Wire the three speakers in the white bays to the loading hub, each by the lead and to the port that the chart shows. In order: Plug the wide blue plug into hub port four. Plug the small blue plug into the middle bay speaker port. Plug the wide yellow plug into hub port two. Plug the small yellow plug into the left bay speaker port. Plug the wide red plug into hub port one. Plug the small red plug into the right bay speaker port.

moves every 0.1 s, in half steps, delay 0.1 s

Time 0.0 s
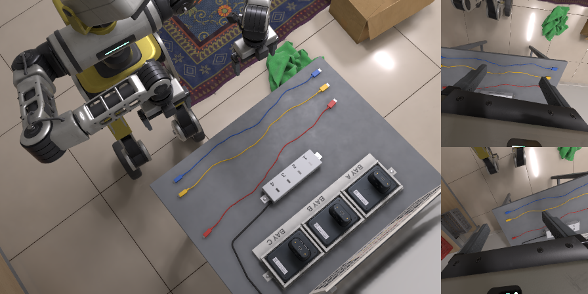C571 R453793373500600500585500552110e390747339 L513804419500600500585500553110e522756490

hold
R500494500 L500494500
R500482500e500482500 L500482500e500482500
R500470500e500468500 L500470500e500468500
R500470500e500468500 L500470500e500468500
R500484500e500482500 L500484500e500482500
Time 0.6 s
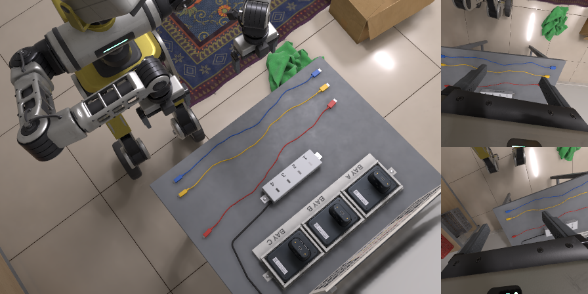C571 R453787373500600500585500552110e390742339 L513799419500600500585500553110e522751490

hold
hold
hold
hold
R493508492499508503460 L490496484484492519460
R483516483498516505460 L477490468468486540460
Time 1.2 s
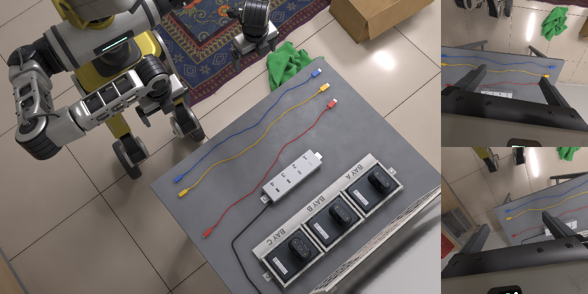C571 R453787372499600500586501551110e390742339 L512798417495600496584506555099e522753491

R476524477498522507460 L469482456457482556460
R473526472498526507460 L464474449452480567468
R467530469497530510467 L464466447450478578500
R464534466495532510500 L462460450451480586500e484622510
R457538465493536511500 L457456452455486591500e479606506
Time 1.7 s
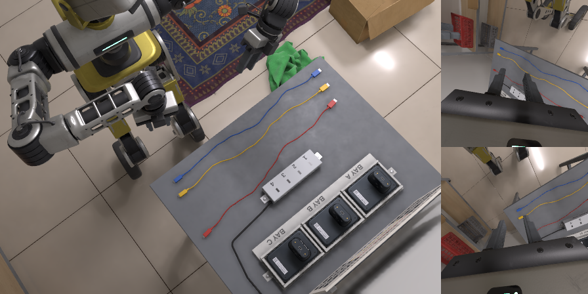C571 R445795365491600499596509528037e384744336 L503791405443567452545574549038e521782496

R452540462494542513500 L451452454462490593500
R446544458494546513500 L442448453474498593500
R441548456492550514500 L433444452486510588500
R439548456490550514500 L423446454500520575500
R441546460490550514500 L416454458513528559500
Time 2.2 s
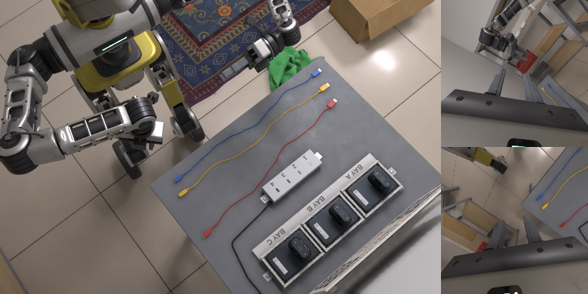C571 R430807354479598498597521484037e374748332 L486777392416496446474590534038e519800489

R441542462490548512500e461508493 L408464466525536540500
R440542465490546512500 L401474468534542522500
R441540466488546513500 L397488474541544502500
R442540470487544511500 L399506480548542485500
R443538474487540511500 L409526489552536468500
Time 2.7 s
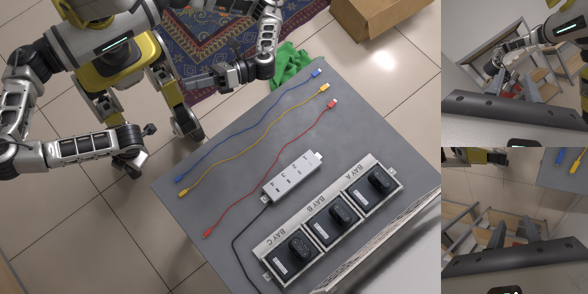C571 R415818344467594500578527443037e364751330 L460771384403494477479568570038e524804461

R447534477487538511500 L419544496555528454500
R451528482484534510500 L439566501554518439500
R455526489484530508500 L460584506552510427500
R461522493485526506500 L488600513549500418500
R465520498485522506500 L513612517544490411500
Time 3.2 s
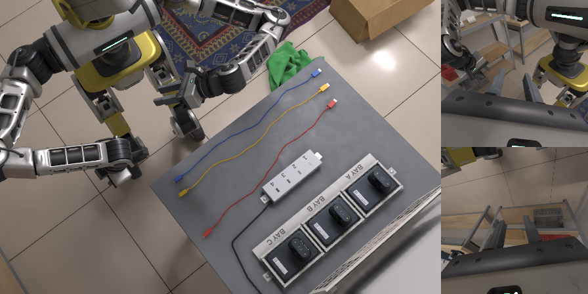C571 R402826340459591499554523419037e356754330 L446790384415552503518525595038e527789440

R468518501485518506500 L544618520538482407500
R472516504485516506500e496498501 L569616526530478403500
R472514506484514504500e494494502 L598608534522474404500
R475512507484514504500 L618600542514472405500
R476512509486512503500 L632586552508472412500
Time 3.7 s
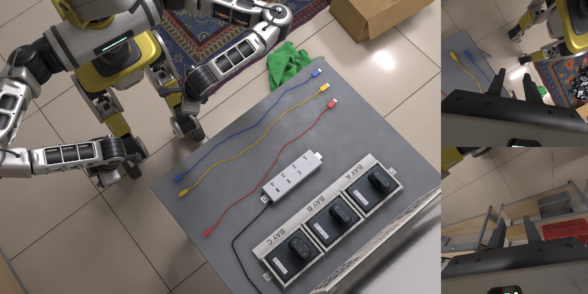C571 R394831341455589492540512409037e354754330 L466820393482598512500488599038e527777436

R476512509486510503500 L636570556504474418500e512476532
R477510508485510501500 L630552563499476428500e513462542
R479508508487510500500 L619538567496478437500e511464547
R483508506490508502500 L596524563497482450500e509468541
R487506505492506501500 L570514551498486465500e507484536
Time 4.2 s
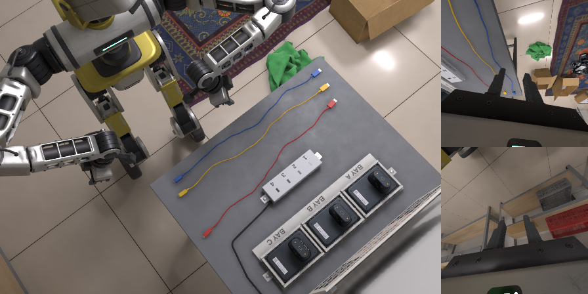C571 R388833343453587486532502405037e352755330 L498833409540590515473496596038e530769447

R492504503 L536506529498492482500e501494519
L511504513500498494500
hold
hold
L498500501500500500500
B500500506
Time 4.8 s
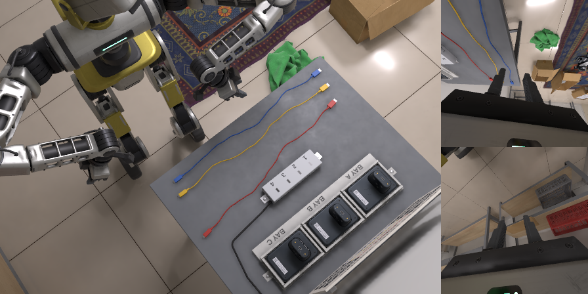C571 R387834343453587485530500405037e352755330 L503834413548587515470500595038e531768450

B500500515
B500500527
B500500537
R502500499 B500500547
B500500556
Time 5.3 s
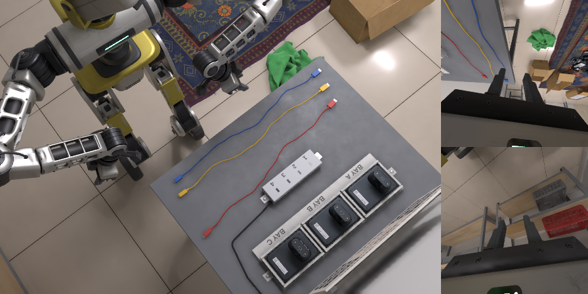C571 R396834342454587481539500408037e364755325 L505834422546587519461500592038e529768463

R503500501 L501500502 B500500564
B500500570
B500500575
B500500578
B500500580
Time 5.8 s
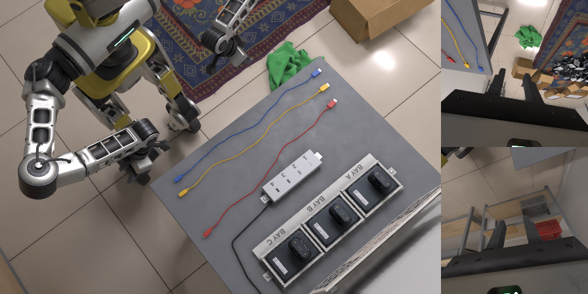C571 R422834344460587470561500421037e397755319 L507834449540587530439500579038e519768496

B500500580
B500500579
B500500575
B500500570
B500500564
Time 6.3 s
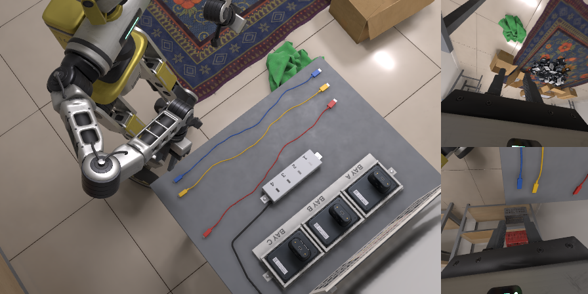C571 R449834353471587460581500441037e432755322 L501834478529587540419500559038e499768526

B500500557
B500500549
B500500539
R499500498 B500500528
B500500517
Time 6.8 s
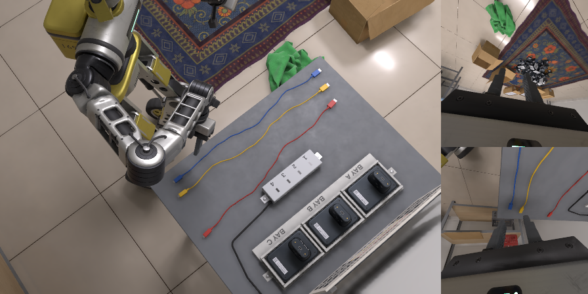C571 R464834363479587455590500457037e451755329 L492834495521587545410500543038e483768541

R497500499 L501500497 B501500507
B509500501
B522500499
R504502499 B536500500
B548500500
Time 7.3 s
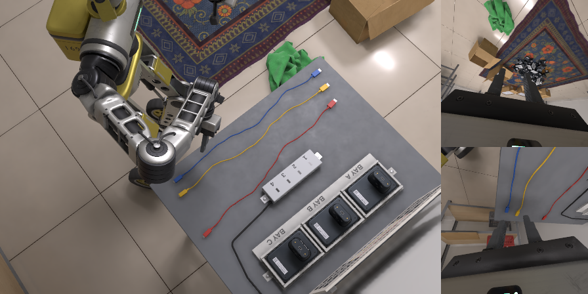C571 R471834363480587455591500459037e460755328 L497833496521587546409500541038e490768540

B556500500
B561500500
B561500500
B557500500
B548500500
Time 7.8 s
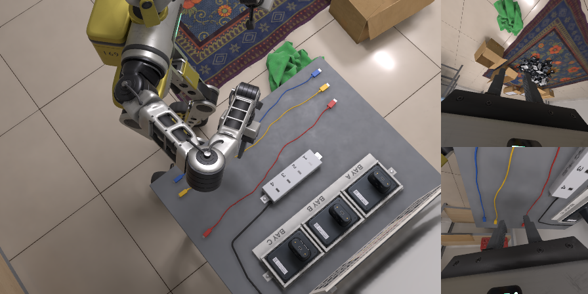C571 R502834358479587455591500459037e491755322 L527834490520587546409500541038e521768535

B537500500
B524500499
hold
B502500492
B502500479
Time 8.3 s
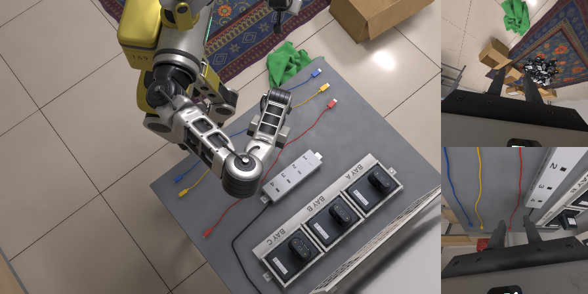C571 R516834355479587455591500459037e501755320 L542834488520587546409500541038e533768532

B506500462
R501502497 L505502496 B508500449
B510499438
B511499431
B512499428
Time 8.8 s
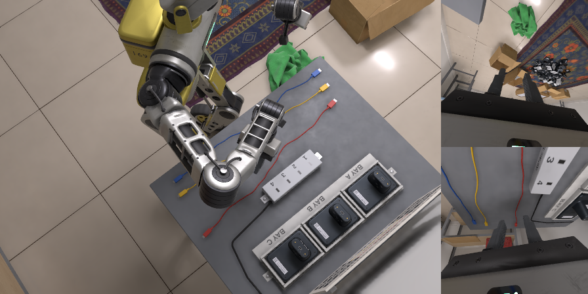C571 R504834345472587459583500444037e482755311 L553834470528587541417500556038e555768513

B512500429
B511500433
B509499440
B508499451
B506500465
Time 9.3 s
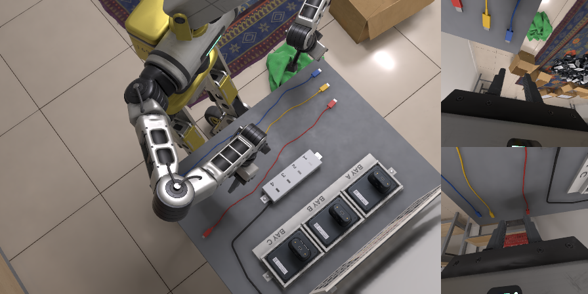C571 R487834333463587467566500425037e458755306 L565834443537587533434500575038e576768485

L501500502 B503500480
hold
R502500499 L499498503
R502500499
hold
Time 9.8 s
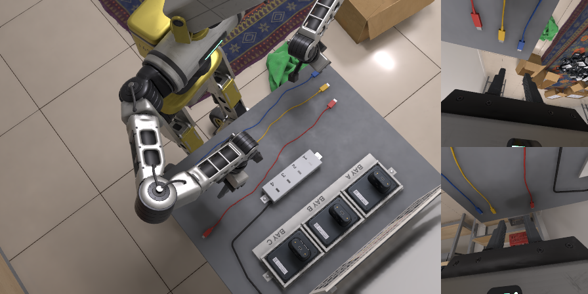C571 R483834331461587469563500422037e455755306 L566834437539587531437500578038e579768481

hold
R477496513497500503500 L502510499503500497500
R454492526494500507500 L504520500506500493500e505498473
R441494526488500515500 L501530504507500491500e505500462
R438506523484500521500 L498534507508502486500e506508457
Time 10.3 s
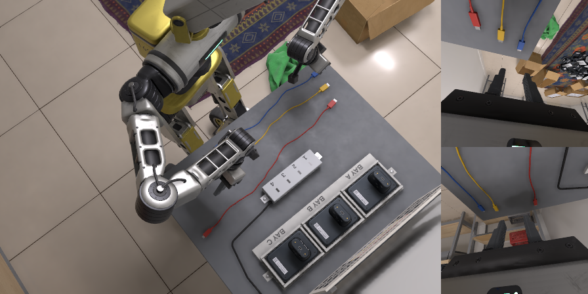C571 R477833334458584466563500422037e456755306 L567836437542584534437500578038e580768477

R438538527484500521500 L497540510512502485500
R437566536487500516500 L496542508512500485500
R433570544492500512500 L498540505512500485500
R433560548495498508500 L500534504510502488500
R445544542 L500526504507500491500
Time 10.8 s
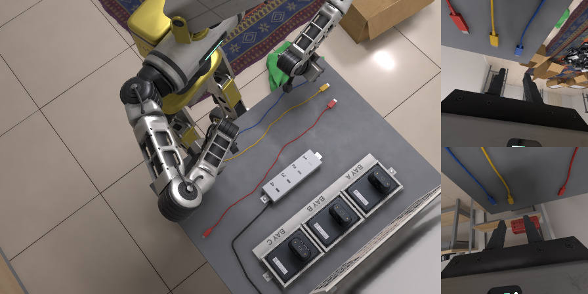C571 R459845343447572456563500422037e471770309 L566847439553574542438500579038e581776464

R460528530499500503500 L500520504504500494500
R478512515
R491504505 L500504500
L500500500500500500500
hold
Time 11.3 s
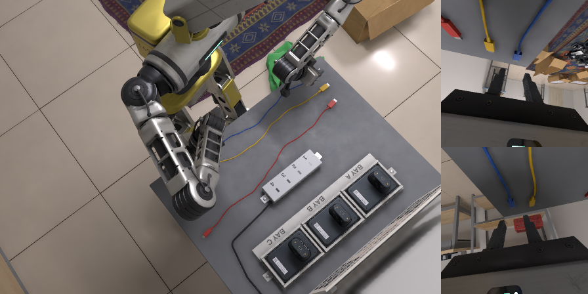C571 R452851349445571455563500423037e474776311 L566850440556571543438500579038e580778462

R502502499500500500496 L500502500500500500495
R499518496500502500500 L503518501500498500500
R496534495500504500500 L506534504500496500500
R496540495500504500500e501522504 L506540504
R496538500 L503540503500498500500
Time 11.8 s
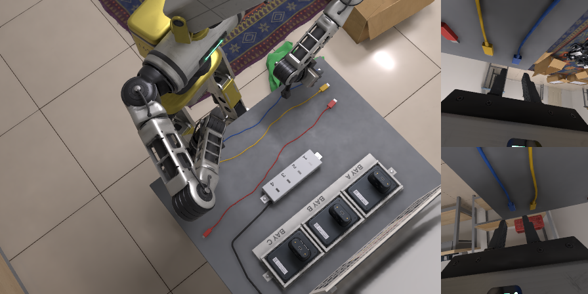C571 R451855348445571456562500421033e473779311 L567855440555571544437500578033e580781462

R498530501 L500532500
R500522500e492524501 L500522500
R500512500500500500500 L500510500
hold
hold
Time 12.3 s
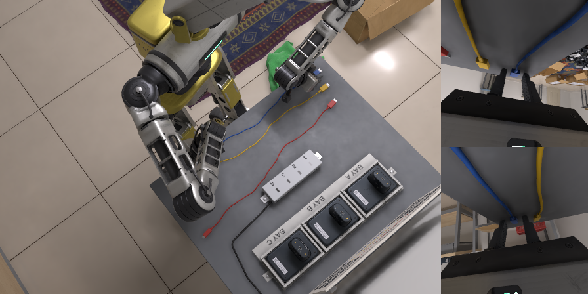C571 R451861348444571456562500421033e473784311 L567861441555571545436500577033e579784460

R500502500500500500467 L500502500500500500467
hold
hold
L500502500
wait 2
R518484496506500493500 L493482492493500509500
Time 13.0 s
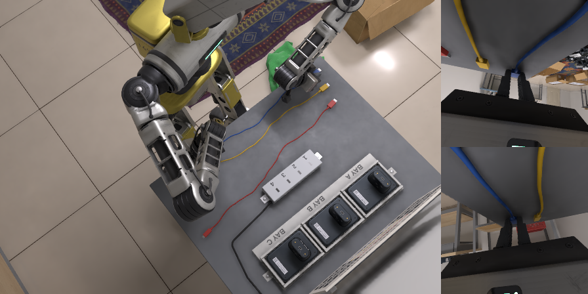C571 R451861348444570456561500421012e473784312 L567861441555570545436500577016e579784460

R538466488513500484500 L483462478485500518500
R562458471518498479500e434434465 L472456453480500527500
R579458454521498475500e405442463 L464462426476500532500
R586458445526498471500 L459468406471500536500
R583456448530496466500e377458479 L458470403469502537500
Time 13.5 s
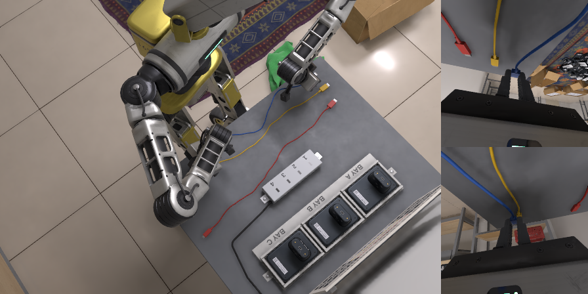C571 R466852341457585468562501422012e454769304 L561852428538587532436500577016e581776464

R570452459533496462500e371476490 L456470403469502537500
R555450469533496462500e372492500 L454470400469500537500
R544448480531496463500e384498509 L456474397471500538500
R533450490531496463500e394504518 L456482399471500538500
R522454501533496462500e392508525 L456486397469500537500
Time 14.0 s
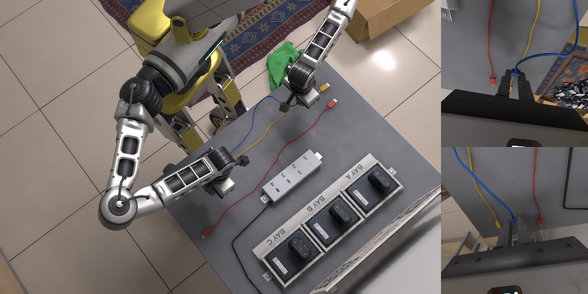C571 R482839332490599495565503424012e422766304 L549845402505600506437499578016e580776460

R509460507533496462500 L453488396469500537500
R499466513533496462500 L453492396469500537500
R494472519533496462500 L455494395469500537500
R491476521533496462500 L455494395469500537500
R494480517534496464500 L456492397469500537500
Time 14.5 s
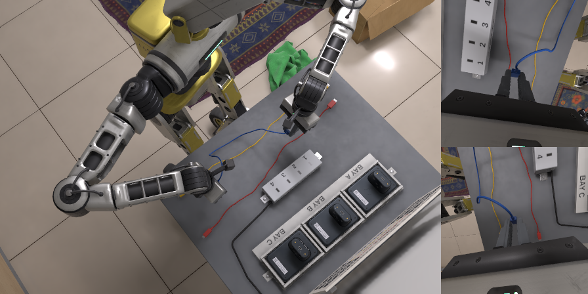C571 R483829335524594525569502427012e395773316 L537842374472593478438499578016e578785452

R515482501532496465500 L457492401471500536500
R535484485531496467500 L460494408472500534500e478546463
R539486477524498474500 L469496426478500527500e480536469
R528490483516498481500 L478498451484500519500
R514494493507500489500 L488498474491500510500
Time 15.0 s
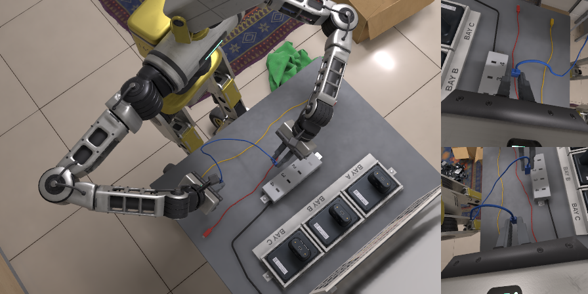C571 R488825333547574548571501430012e392774319 L527839350447574458438500579016e573796443

hold
hold
hold
hold
hold
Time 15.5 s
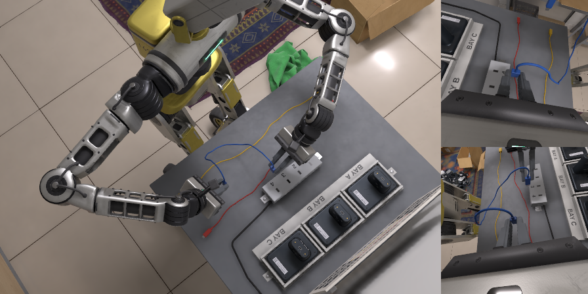C571 R489824333550571550571500429012e392774319 L526839348445571456438500579016e573797443

L498502501
hold
hold
hold
hold
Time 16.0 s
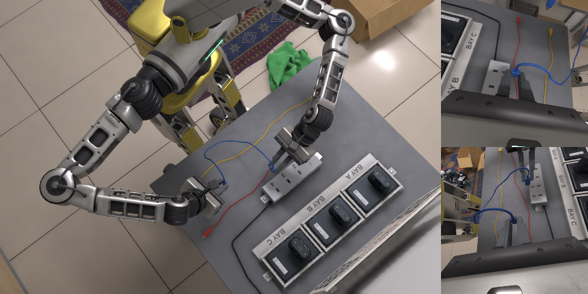C571 R489824333550571550571500429012e392774319 L526839348445571456438500579016e573797443

hold
hold
L505508485
L512514470499500503500
R501500497 L515520458497500503500
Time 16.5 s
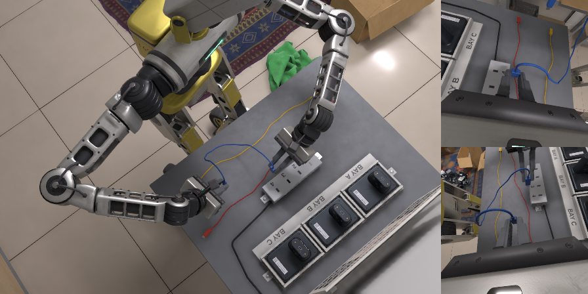C571 R489824333550571549571500429012e392774319 L526841346445571456438500579016e571798440

R501500497502500499500 L516522456497500503500
R500500500 L513524461
L510524471499498503500
L507520485
L502518495
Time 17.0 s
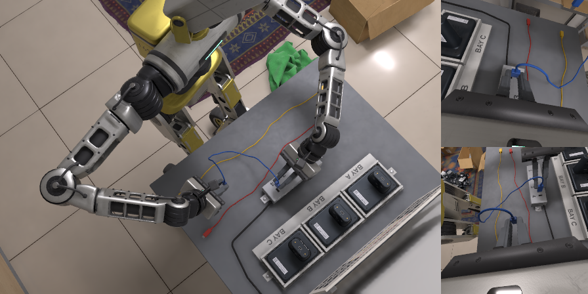C571 R489824333550571550571500430012e392774319 L530847337443569455438499578016e567802433

L500512500
L500510500
L502508499
L500508500
L500510500
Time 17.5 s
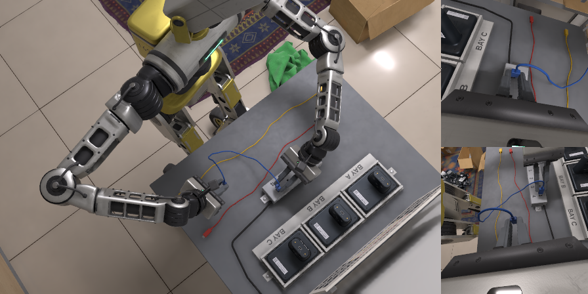C571 R489824333550571550571500429012e392774319 L530850337443568455438500578016e566803433

L500512500
L501514502
L499518503
L499522503
L499524503
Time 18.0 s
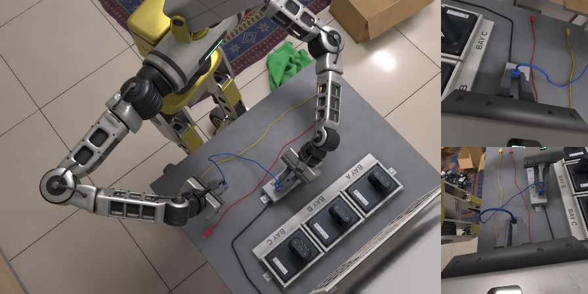C571 R489824333550571550571500429012e392774319 L530851336443568454437500578016e565804433

L499524503
L499520503
L499508503
L499502503
L499498503
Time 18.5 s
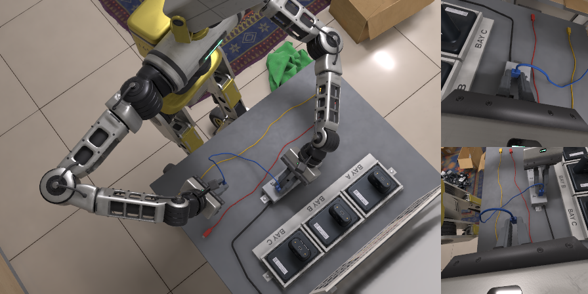C571 R489824333550571550571500429012e392774319 L530852336443568454438500578016e565804433

L499494503
hold
L499494503500502500500
hold
hold
L500500500500500500500
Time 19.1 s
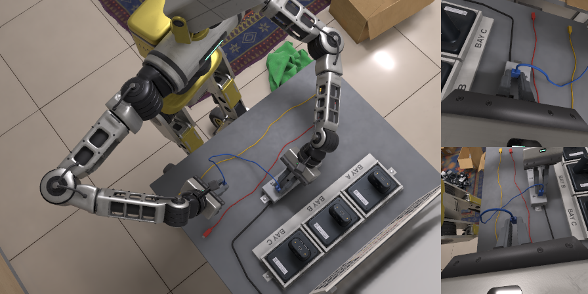C571 R489824333550571550571500429012e392774319 L530852336443569455438500578016e565804433

hold
hold
hold
L501500502500500500515
hold
hold
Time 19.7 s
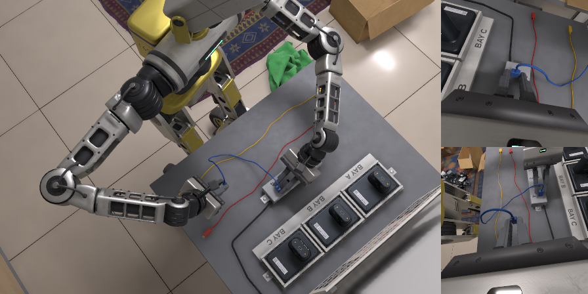C571 R489824333550571550571500429012e392774319 L530852337443569455438500578031e565804433

L500500500
R510498498 L503490503
R535494496 L514468514501500502500
R563490492500502500500 L530450529
R591486486500504500500 L548444548
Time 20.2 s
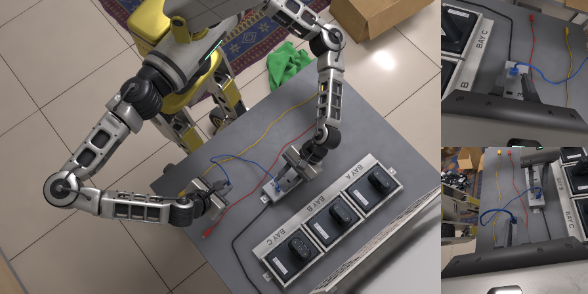C571 R496823332550571550571500429012e398772314 L533846340443569455438500578031e568801436

R608486481500506500500 L560448565
R617488482501506497500 L569456577
R619494482501506497500e611474465 L569464583502502499500
R618504480499508498500 L570466585
R620510479499508498500 L570466585
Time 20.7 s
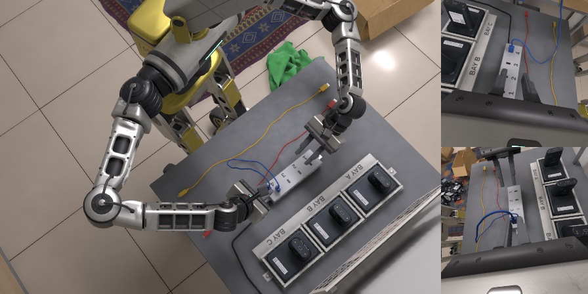C571 R527821327553570548567500426012e428766303 L551835360443569455438500578031e576795457

R618516480501506497500 L570466587502500499500
R616520480501506497500 L570468585
R612522480499506498500 L572468584
R600518482499506498500 L571468583499502498500
R578514486499506498500 L568468581e497474556
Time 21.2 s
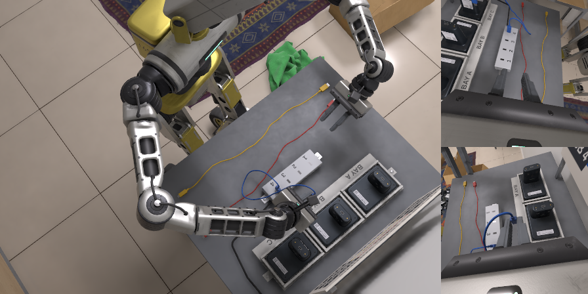C571 R557826323555569546564501423012e457770304 L570826383444570456438500578031e578790476

R550508490 L559472572502500499500e498472546
R523504494 L544478556
R505502496 L528486536
L513494517
hold
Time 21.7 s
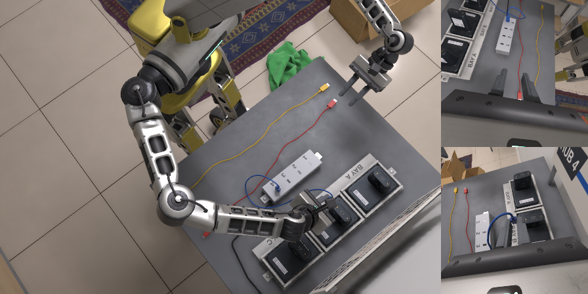C571 R564828321557569545562500422012e463772306 L580821396444570456438500578031e577785484

hold
hold
hold
L501500497
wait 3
R514506491
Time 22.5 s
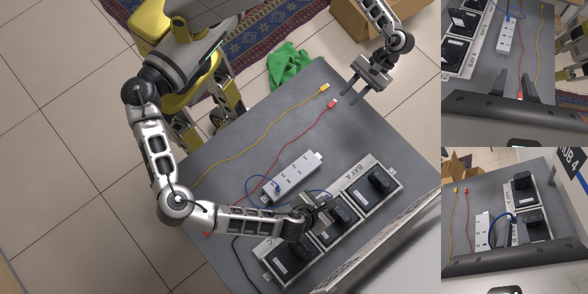C571 R563828321557569545562500422012e463772306 L580821396444571456438500578031e577785484

R528512483
R539516477
R542518476
R535520479
R525522487
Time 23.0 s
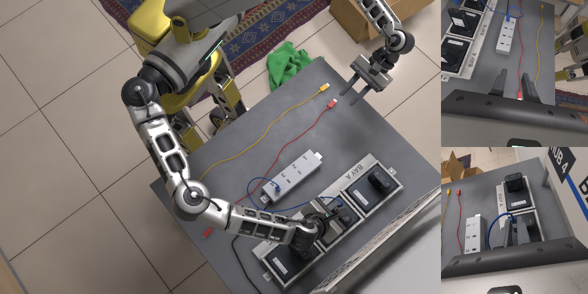C571 R572832316556569545562500422012e474777311 L580821396444571456438500578031e577785484

R514520491
R505518496
R500514500
R500510500
R500506500
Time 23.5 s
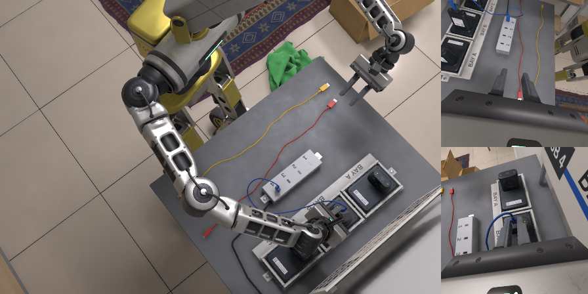C571 R574836315557569545562500422012e477780313 L580821396444571456438500578031e577785484

R500510500
R500514500
R501518502
R501522502499500503500
R501526502 L501500497
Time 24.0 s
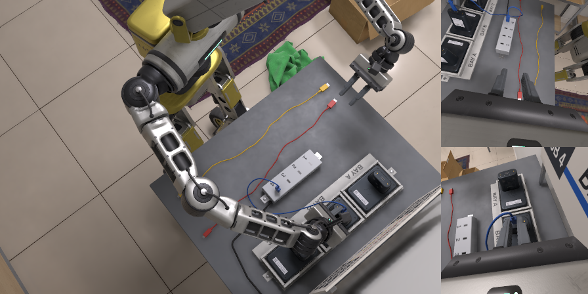C571 R574837315558568545562500422012e477781313 L580821396444571456438500578031e577785484

R501530502
R501532502
R500528500
R500526500
R501520502
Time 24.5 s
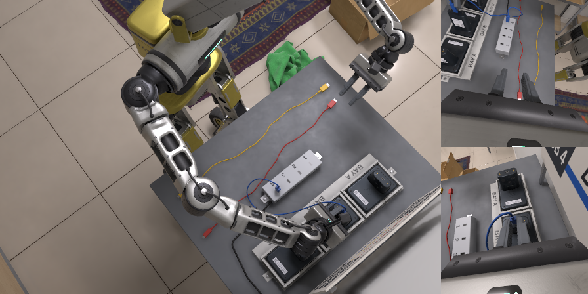C571 R574838315558567546562500422012e477782314 L580820396444571456438500578031e577785483

R501512502
R501506502
R500502500
R500500500
hold
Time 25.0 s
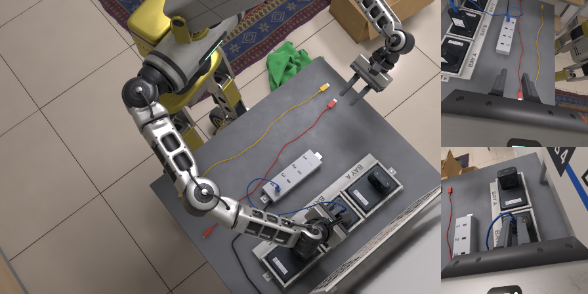C571 R574838315557569545562500422012e477781313 L580821395444571456438500578031e577785483

hold
R500500500500500500519
hold
hold
hold
R492488495500500500507e495484493 L500506504502500495507
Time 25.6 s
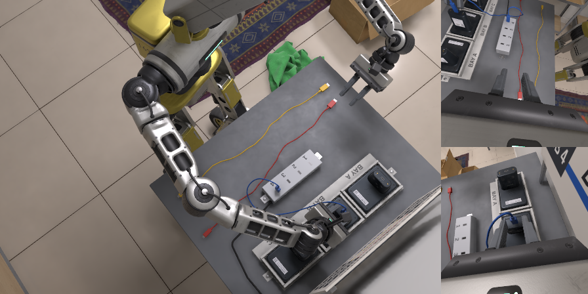C571 R574838315557569545562500422031e477781313 L580821395444571456438500578031e577785483

R479464484 L497512510508500488500
R458438477496500506500 L495520517516500481500
R431426474487500517500 L493528522520500473500
R409426478478500527500 L493532526524500468500
R391438489473500536500 L491532529526500467500
